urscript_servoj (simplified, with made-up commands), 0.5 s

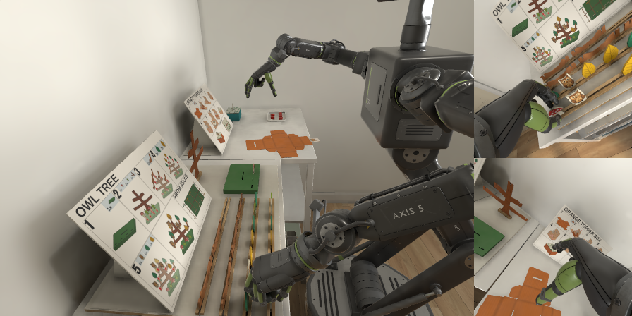R joints 99 71 -84 116 -105 74 -137, 476 -295 275, 0 0 -100, 100 8 0, 96, tips 15 -12 123, 24 105 124, 6 106 125, -10 40 66, -21 39 60. L joints 43 100 -78 108 56 -18 40, 376 503 51, 5 0 -100, -100 -6 -5, 21, tips 15 -29 124, 24 -64 125, 6 -65 125, -10 -40 66, -21 -39 60. Torso joints 444. Base. Camera 339 877 554, 20 -87 -44, -98 -19 -7
right: servoj([1.7336, 1.2348, -1.4584, 2.0280, -1.8386, 1.3000, -2.3927])
right: rq_move(0)
right: set_thumb([0.015, -0.012, 0.123])
right: set_index([0.024, 0.105, 0.124])
right: set_middle([0.006, 0.106, 0.125])
right: set_ring([-0.010, 0.040, 0.066])
right: set_little([-0.021, 0.039, 0.060])
left: servoj([0.7467, 1.7380, -1.3561, 1.8862, 0.9737, -0.3176, 0.6988])
left: rq_move(200)
left: set_thumb([0.015, -0.029, 0.124])
left: set_index([0.024, -0.064, 0.125])
left: set_middle([0.006, -0.065, 0.125])
left: set_ring([-0.010, -0.040, 0.066])
left: set_little([-0.021, -0.039, 0.060])
set_torso([0.444])
set_base([0.000, 0.000, 0.0000])

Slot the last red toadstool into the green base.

right: set_index([0.024, 0.106, 0.124])
right: set_middle([0.005, 0.106, 0.125])
right: set_ring([-0.010, 0.040, 0.067])
left: rq_move(241)
left: set_thumb([0.015, -0.035, 0.124])
left: set_index([0.024, -0.055, 0.126])
left: set_middle([0.006, -0.056, 0.125])
set_base([0.000, 0.000, -0.0001])
